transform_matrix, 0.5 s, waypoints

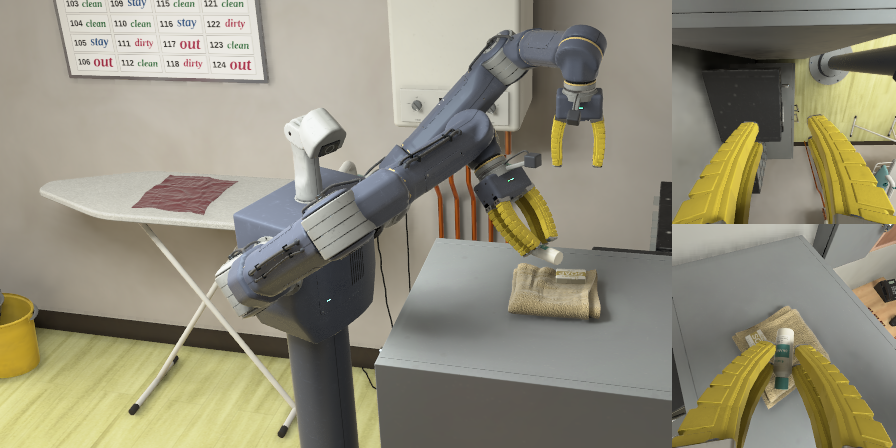R 602 -32 98, 68 -15 -72, -21 -98 0, 22. L 520 289 127, 0 0 -100, -90 -43 0, 60. Camera 1333 -1443 946, -58 68 -44, 78 62 -8
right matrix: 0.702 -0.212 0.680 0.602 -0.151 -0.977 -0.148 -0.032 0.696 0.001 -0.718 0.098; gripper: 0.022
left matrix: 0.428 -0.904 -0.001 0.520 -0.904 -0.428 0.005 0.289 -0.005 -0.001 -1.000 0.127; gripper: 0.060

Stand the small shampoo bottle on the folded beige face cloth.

right matrix: 0.857 0.207 0.471 0.615 0.182 -0.978 0.100 -0.027 0.482 0.000 -0.876 0.105; gripper: 0.015
